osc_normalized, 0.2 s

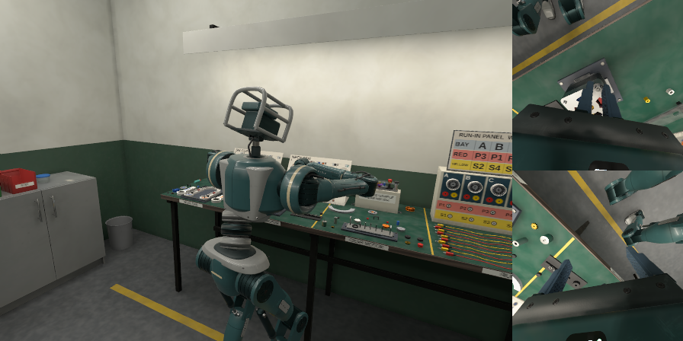R 319 -41 127, 2 0 -100, -97 26 -2, 100. L 383 233 82, 2 -1 -100, 43 90 0, 17. Base. Camera -785 -731 611, 72 65 -23, 67 -74 2

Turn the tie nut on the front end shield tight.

[0.000, 0.000, 0.000, 0.000, 0.000, 0.000, -0.81, 0.000, 0.004, 0.000, -0.006, 0.013, 0.636, 0.69, 0.000, 0.000, 0.000]
